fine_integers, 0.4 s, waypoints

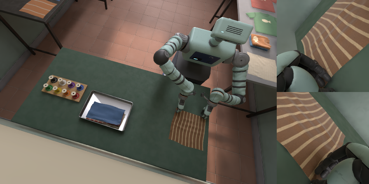R 542 -84 793, 1 0 -100, 100 2 1, 11, tips 13 27 104, 17 49 104, 4 53 105. L 531 101 792, 1 1 -100, -100 -3 -1, 12, tips 12 -27 104, 18 -51 105, 3 -52 105. Base. Camera 945 -367 1754, -42 -5 -91, -27 96 8
54162,-8439,79259,21913,22428,148,1103,1278,2693,10446,1745,4858,10420,354,5254,10544,53108,10099,79219,-22441,21831,-58,1155,1200,-2718,10414,1786,-5085,10489,297,-5182,10481,0,0,0

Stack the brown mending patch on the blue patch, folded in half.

54190,-8551,79883,22138,22268,56,1708,1279,2386,10445,1750,5464,10510,358,5467,10535,53133,10118,79961,-22427,21839,-46,1912,1336,-2225,10457,1790,-5621,10527,295,-5411,10509,-8,37,-2
